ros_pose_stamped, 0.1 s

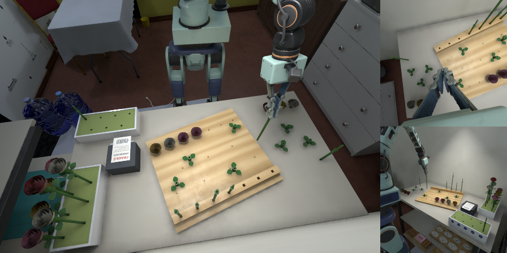R 556 241 1039, 31 7 -95, 21 -98 0, 4. Base. Camera 904 -18 1524, -53 -3 -85, 2 100 -5
pose: {position: {x: 0.5561, y: 0.2408, z: 1.0387}, orientation: {x: -0.982, y: -0.102, z: -0.159, w: 0.018}}
gripper: {position: 0.0038}
base: {forward: 0.0000, left: 0.0000, turn_left: 0.000}

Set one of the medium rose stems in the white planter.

pose: {position: {x: 0.5397, y: 0.1887, z: 1.0436}, orientation: {x: -0.984, y: -0.088, z: -0.156, w: 0.012}}
gripper: {position: 0.0000}
base: {forward: -0.0002, left: -0.0002, turn_left: 0.000}
